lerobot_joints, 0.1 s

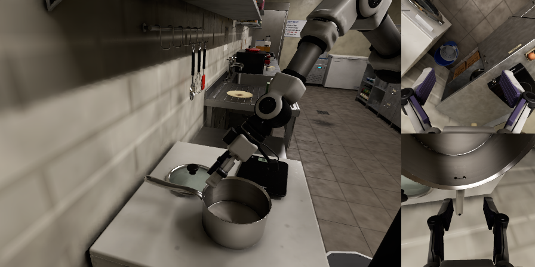R joints 120 2 87 77 13 -43, 730 -308 143, 56 -22 -80, 58 80 18, 48. L joints 156 0 82 0 -74 0, 564 248 461, 0 0 -100, 0 100 0, 96. Torso joints 746. Camera 1008 78 482, -47 -77 -42, -86 50 4
{"right_j1.pos": 119.8, "right_j2.pos": 1.7, "right_j3.pos": 87.4, "right_j4.pos": 76.9, "right_j5.pos": 12.7, "right_j6.pos": -42.8, "right_grip.pos": 50, "left_j1.pos": 156.1, "left_j2.pos": 0.0, "left_j3.pos": 82.3, "left_j4.pos": 0.0, "left_j5.pos": -73.7, "left_j6.pos": 0.0, "left_grip.pos": 100, "t1.pos": 746.0}

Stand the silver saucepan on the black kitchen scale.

{"right_j1.pos": 118.1, "right_j2.pos": -4.9, "right_j3.pos": 83.0, "right_j4.pos": 102.2, "right_j5.pos": 18.0, "right_j6.pos": -59.4, "right_grip.pos": 48, "left_j1.pos": 156.1, "left_j2.pos": 0.0, "left_j3.pos": 82.3, "left_j4.pos": 0.0, "left_j5.pos": -73.7, "left_j6.pos": 0.0, "left_grip.pos": 100, "t1.pos": 746.0}
